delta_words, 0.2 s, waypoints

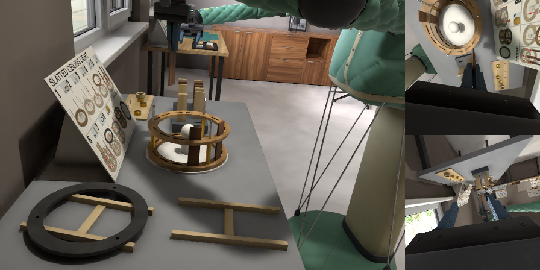R -43 286 1740, -8 42 -90, 100 -1 -10, 66. L -73 193 1065, 0 100 0, -90 0 44, 4. Camera 1259, 3 41 91, 100 -8 0

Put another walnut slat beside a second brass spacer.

R near 1 L left 10 up 5 near 49 ccw 19 close 4
